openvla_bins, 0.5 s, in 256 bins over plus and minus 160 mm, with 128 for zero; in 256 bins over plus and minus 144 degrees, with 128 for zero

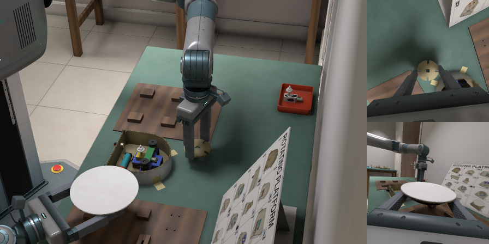R -182 170 1384, 82 -37 43, 57 50 -65, 114. L 38 63 1594, 2 78 63, -52 54 -66, 70. Base. Camera 1093, -2 -78 -63

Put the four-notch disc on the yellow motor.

128 128 128 128 128 128 222 71 110 102 128 119 120 135 128 128 128
